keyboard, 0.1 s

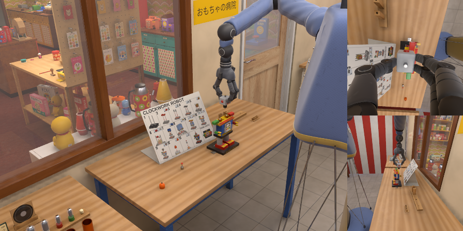R 249 713 1736, 0 100 2, 71 1 -70, 38, tips 0 -30 176, 15 31 178, -15 30 178. Base. Camera 1000, -2 42 91, 100 5 0

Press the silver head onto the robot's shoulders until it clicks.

> a5 f5 s15 x15
